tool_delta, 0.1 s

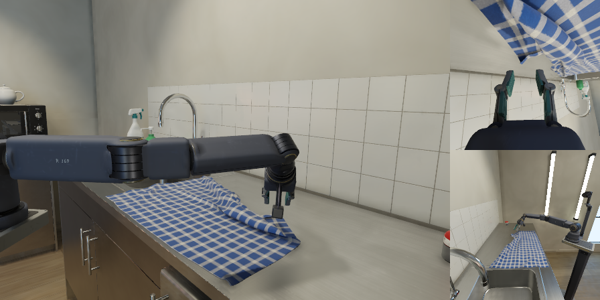R 144 258 772, 10 70 71, -99 -1 15, 42. Camera 1247, 0 17 99, 100 -2 0

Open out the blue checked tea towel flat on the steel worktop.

R500500500500501498500
